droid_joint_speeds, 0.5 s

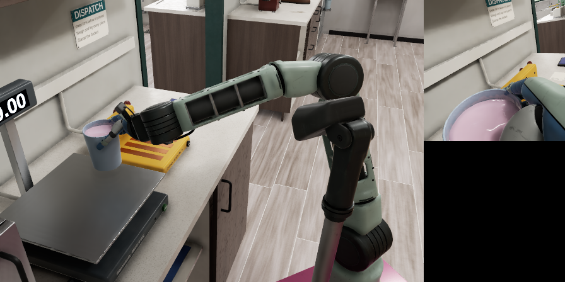R joints -13 17 65 98 96 -53 -23, 635 516 240, 32 77 -56, 93 -38 1, 81, tips 9 -5 104, 17 93 102, 3 88 105, -11 87 103, -24 89 84. Camera -257 630 753, 77 -37 -52, -43 -90 1

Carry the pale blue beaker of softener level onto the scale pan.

[-0.36, 0.26, -0.03, -0.11, -0.23, -0.16, 0.07, 0.15, 0.000, 0.000, 0.000, 0.000, 0.000, 0.000, 0.000, 0.000, 0.000, 0.000, 0.000, 0.000, 0.000, 0.000, 0.000]
